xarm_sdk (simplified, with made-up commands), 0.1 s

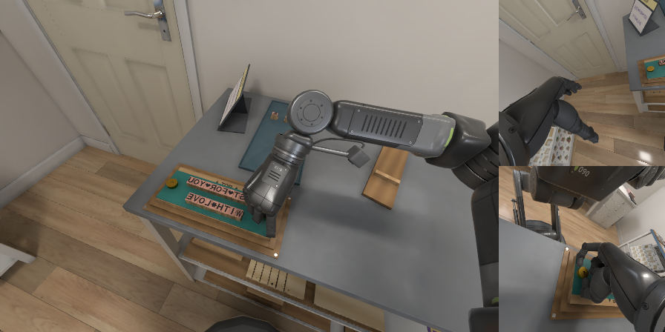R 374 -114 27, 0 0 -100, -69 73 0, 6, tips 4 31 106, 30 61 108, 7 45 70, -10 42 62, -22 41 56. L 385 334 276, 0 0 -100, -100 0 0, 96, tips 15 12 123, 21 -106 124, 4 -106 125, -13 -107 122, -28 -104 102. Base. Head -12 35. Camera 198 -17 406, 64 -17 -75, -20 -98 5
right.set_servo_cartesian([373.6, -113.6, 27.2, -179.8, 0.1, -136.5])
right.set_gripper_position(57)
right.move_thumb(4.4, 31.5, 106.4)
right.move_index(30.0, 60.8, 107.7)
right.move_middle(6.6, 45.0, 69.5)
right.move_ring(-10.1, 41.8, 62.4)
right.move_little(-21.9, 40.6, 55.8)
left.set_servo_cartesian([385.2, 333.7, 276.2, 179.9, -0.1, -89.9])
left.set_gripper_position(850)
left.move_thumb(15.0, 12.0, 123.1)
left.move_index(21.1, -105.7, 124.2)
left.move_middle(4.0, -106.2, 125.3)
left.move_ring(-12.6, -106.9, 121.5)
left.move_little(-28.1, -104.4, 102.2)
base.move(0.0, 0.0, 0.0)
head.move(-11.7, 35.1)

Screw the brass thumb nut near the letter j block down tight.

right.set_servo_cartesian([373.5, -113.6, 27.2, -179.8, 0.1, -136.5])
right.set_gripper_position(0)
right.move_thumb(9.5, 37.8, 105.5)
right.move_index(26.3, 55.1, 106.1)
right.move_middle(6.6, 45.0, 69.6)
right.move_ring(-10.2, 41.8, 62.2)
right.move_little(-21.3, 40.7, 54.9)
left.set_servo_cartesian([385.2, 333.6, 276.1, 179.9, -0.1, -90.0])
base.move(-0.2, -0.1, 0.0)
head.move(-11.6, 35.0)
